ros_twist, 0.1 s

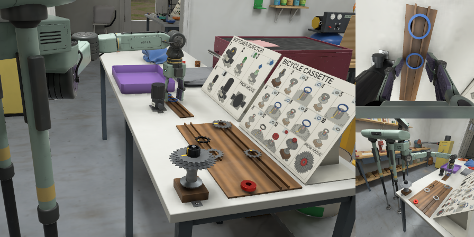R 820 116 831, 0 0 -100, 96 -28 0, 55. Base. Camera -237 -908 1322, 68 63 -37, 70 -72 5

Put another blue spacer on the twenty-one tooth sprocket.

twist: {linear: {x: 0.000, y: 0.000, z: 0.000}, angular: {x: 0.00, y: 0.00, z: 0.00}}
gripper: {position: 0.036}
cmd_vel: {linear: {x: 0.000, y: 0.000}, angular: {z: 0.00}}
